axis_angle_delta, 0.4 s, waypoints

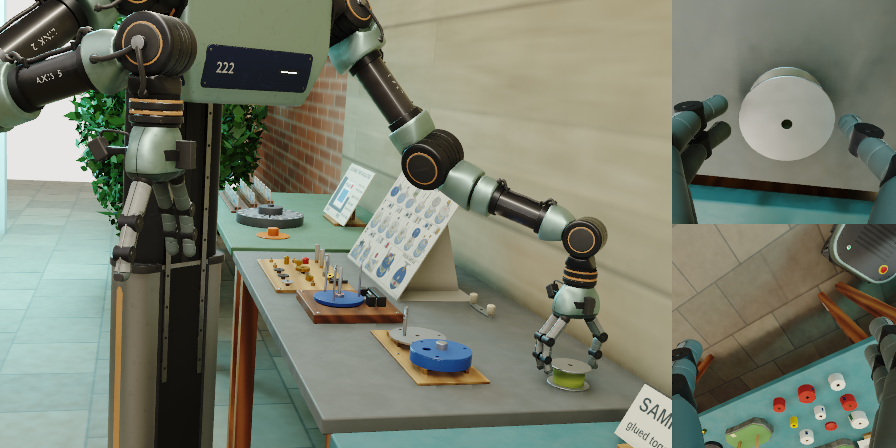R 384 -370 310, 3 0 -100, -50 87 -1, 126, tips 0 -75 146, 12 74 147, -12 74 147. L 511 451 43, 0 0 -100, 46 89 0, 86, tips 0 52 146, 12 -51 147, -12 -51 146. Base. Camera 1141 -884 519, -67 72 -18, 72 69 7

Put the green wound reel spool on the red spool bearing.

right position: 0.1 0.0 0.0; thumb: 0.0 0.0 0.0; index: 0.0 0.0 0.0; middle: 0.0 0.0 0.0
left position: 0.0 0.0 0.0; rotation: 0.96 0.23 0.14 0.1; gripper: 5.9; thumb: 0.0 -1.2 0.0; index: 0.0 1.6 0.0; middle: 0.0 1.6 0.0
base: 0.0 0.0 0.0
